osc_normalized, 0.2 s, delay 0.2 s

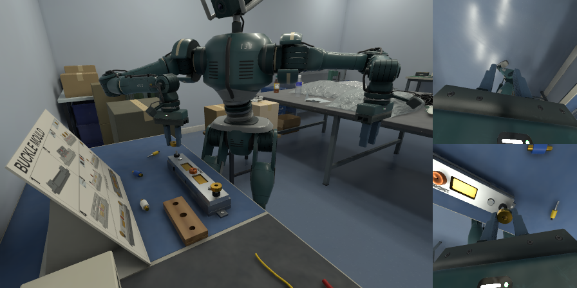R 325 -154 901, 0 0 -100, -1 -100 0, 29. L 218 471 930, 0 0 -100, 76 -64 0, 35. Base. Camera 992 256 1188, -88 -32 -36, -34 94 -3

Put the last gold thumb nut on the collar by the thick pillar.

[0.000, 0.000, 0.000, 0.000, 0.000, 0.000, 0.99, 0.000, 0.000, 0.000, 0.000, 0.000, 0.000, 0.36, 0.000, 0.000, 0.000]
